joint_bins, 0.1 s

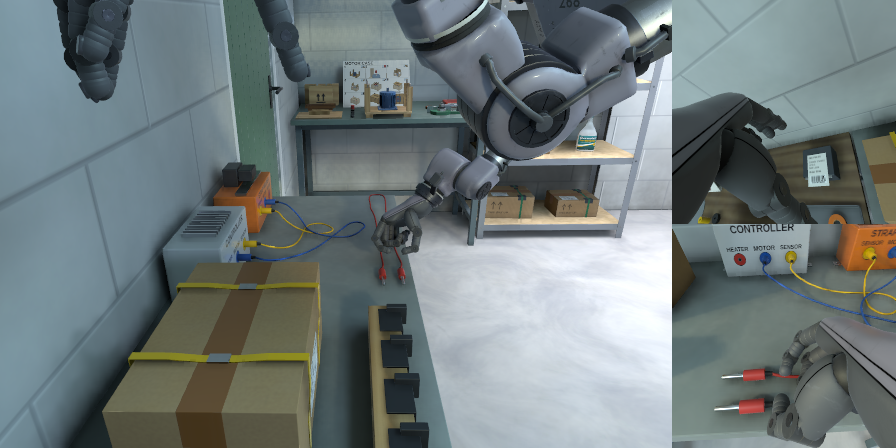R joints -53 15 109 -10 -15 82, 193 -321 32, 30 48 -82, 72 -68 -14, 10, tips 16 29 108, 22 64 109, 5 44 74, -11 40 66, -27 38 59. L joints 51 -20 97 -21 -110 -2, 603 156 474, 0 0 -100, -100 0 0, 96, tips 15 12 123, 26 -105 124, 5 -106 125, -16 -106 122, -40 -102 103. Torso joints 583. Base. Camera 640 465 498, -34 -85 -40, -93 38 -2

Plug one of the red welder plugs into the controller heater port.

127 128 128 129 129 126 27 128 128 128 128 128 128 128 128 128 128 128 128 128 128 128 128 128 128 128 128 128 255 128 128 128 128 128 128 128 128 128 128 128 128 128 128 128 128 128 128 128
